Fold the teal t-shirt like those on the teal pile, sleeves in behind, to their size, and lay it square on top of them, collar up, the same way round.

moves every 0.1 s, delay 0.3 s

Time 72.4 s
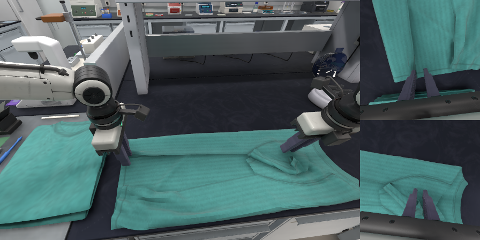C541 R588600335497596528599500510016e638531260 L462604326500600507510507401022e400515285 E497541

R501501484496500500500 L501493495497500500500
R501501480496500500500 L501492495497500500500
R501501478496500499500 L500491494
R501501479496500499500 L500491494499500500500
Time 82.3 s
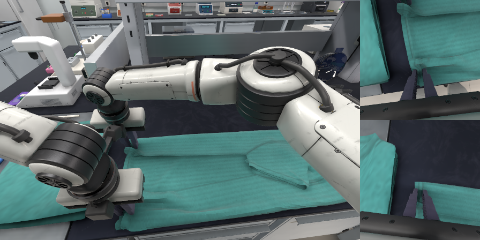C541 R462606342498597522600500510015e534527304 L470606292499599511599499510014e407500282 E497541

Re497498499 L499502500500500500497
R499502500500499500497
L499502500499500500497
R500502500500500500500
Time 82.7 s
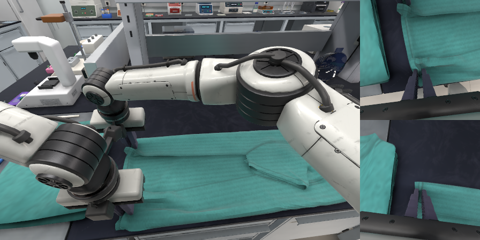C541 R462606342498597522600500509010e533527304 L470606292499599511599500510010e407500282 E497541

hold
hold
hold
hold
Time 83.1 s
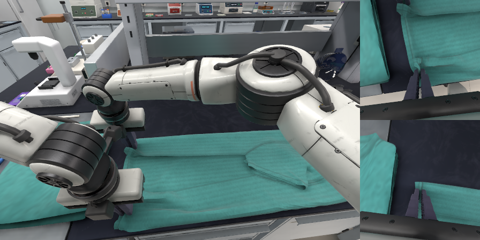C541 R462606342498597523600500510008e534527304 L470607292499599510599500510007e407500282 E497541

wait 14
R499497500500500501497 L499497501500500500497
R499492500499499503500 L499492501
R498488500499499504500 L498488501499500500500
R499487501500499504500 L498486501
R498486501500499504500 L498486501
